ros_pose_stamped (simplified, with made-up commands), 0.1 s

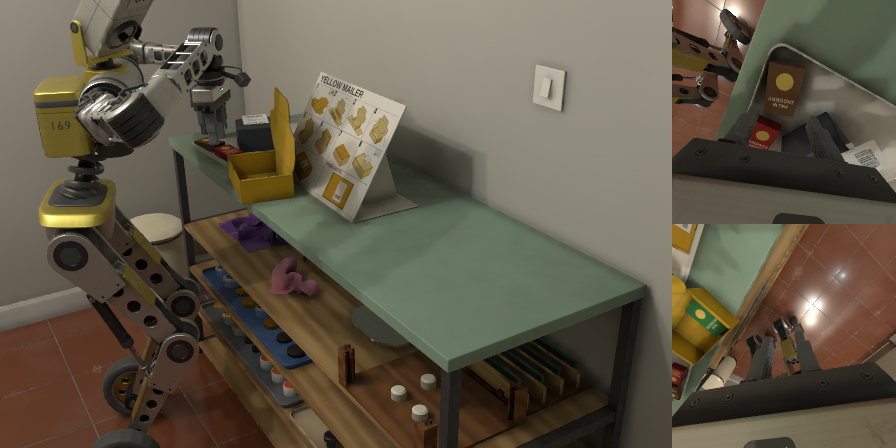R 298 -256 233, 3 0 -100, -34 -94 -1, 30. L 279 355 70, 6 -9 -99, 77 63 -1, 66. Base. Camera 332 -1915 751, 12 90 -41, 99 -15 -3
right_pose: {position: {x: 0.2978, y: -0.2561, z: 0.2333}, orientation: {x: -0.985, y: 0.174, z: -0.015, w: 0.002}}
right_gripper: {position: 0.0300}
left_pose: {position: {x: 0.2791, y: 0.3554, z: 0.0698}, orientation: {x: 0.428, y: 0.902, z: -0.028, w: 0.048}}
left_gripper: {position: 0.0657}
base: {forward: 0.0000, left: 0.0000, turn_left: 0.000}

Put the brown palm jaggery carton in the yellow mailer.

right_pose: {position: {x: 0.2976, y: -0.2560, z: 0.2334}, orientation: {x: -0.985, y: 0.174, z: -0.015, w: 0.002}}
left_pose: {position: {x: 0.2795, y: 0.3550, z: 0.0554}, orientation: {x: 0.410, y: 0.911, z: 0.017, w: -0.042}}
base: {forward: -0.0001, left: 0.0000, turn_left: 0.000}
